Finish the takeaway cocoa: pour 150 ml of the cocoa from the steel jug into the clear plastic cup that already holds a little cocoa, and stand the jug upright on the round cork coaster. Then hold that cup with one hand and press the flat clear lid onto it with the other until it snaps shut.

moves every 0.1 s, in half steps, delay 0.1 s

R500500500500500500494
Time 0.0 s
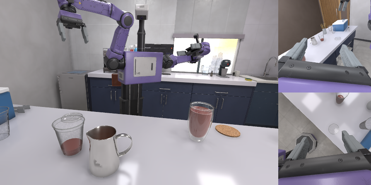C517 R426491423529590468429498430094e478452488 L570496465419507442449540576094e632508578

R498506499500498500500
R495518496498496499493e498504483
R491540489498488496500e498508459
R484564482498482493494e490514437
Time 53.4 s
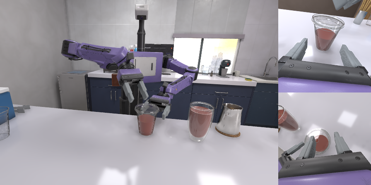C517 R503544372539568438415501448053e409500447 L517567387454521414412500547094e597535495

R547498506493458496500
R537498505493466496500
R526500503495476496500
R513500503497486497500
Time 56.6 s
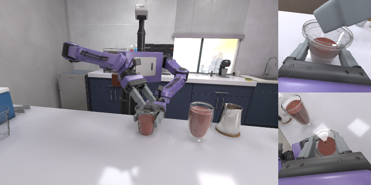C517 R511549373556564447431500427053e410503445 L508568372454521414412500547079e578537488

L500500500500500500497
hold
L500500500500500500497
hold
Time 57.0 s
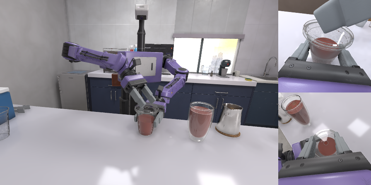C517 R511549373556564447431500427053e410503445 L508568372454521414412500547076e577537488

hold
hold
hold
hold
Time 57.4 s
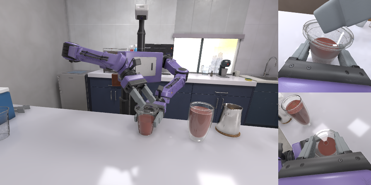C517 R511549373556564447431500427053e410503445 L508568372454521414412500547076e577537488

R500502500
R500506500
R500512500
R502516501
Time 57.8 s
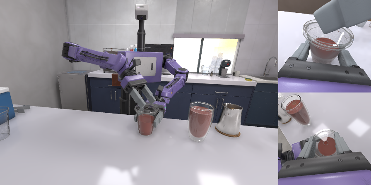C517 R511549373556564447431500427053e410503445 L508568372454521414412500547076e577537488

R502520501
R500520503
R499528502502500501500
R497534500
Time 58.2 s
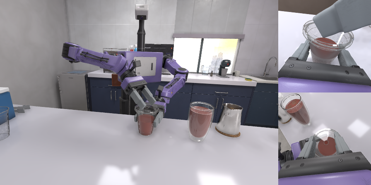C517 R512550373557563447432500427053e410503445 L508568372454521414412500547076e577537488

R498540499
R498546499
R497550497
R497552497
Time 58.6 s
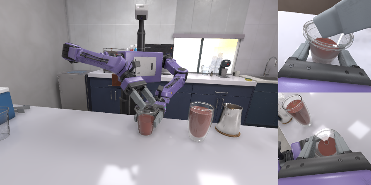C517 R512550374558561446432499427053e409504445 L508568372454521414412500547076e577537488

hold
hold
hold
L502504494500500500500
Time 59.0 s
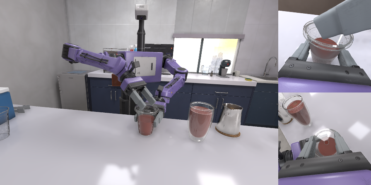C517 R512550374558560445432499427053e409504445 L508568372454521414412500547076e577537488

hold
hold
hold
L501506493
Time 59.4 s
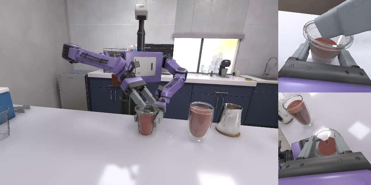C517 R512550374558560445432499427053e409504445 L508568372454521414412500547076e576537488

hold
hold
hold
L501508490
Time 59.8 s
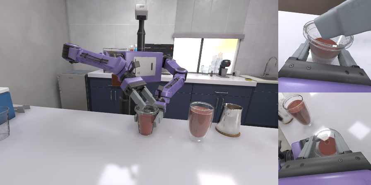C517 R512550374558560445432499427053e409504445 L508568372454521414412500547076e576537488

hold
hold
hold
R496548492 L501508490503500500518
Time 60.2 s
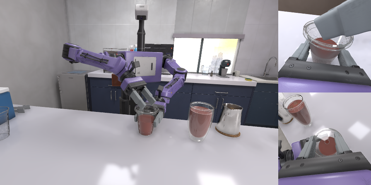C517 R512550374558560445432499427053e409504445 L508568372454521414412500547076e576538488

R498542493
R498530493
R498518493 L501506490500500500500
R498502493
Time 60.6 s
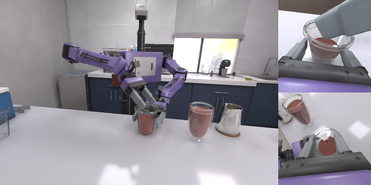C517 R512550374558561446432500427053e409504445 L508568371454522414412500547094e576537488

R499484494506500505508 L501504496
R498466499 L504496508
R497448503502500501517 L508490522
R491438511 L515484538
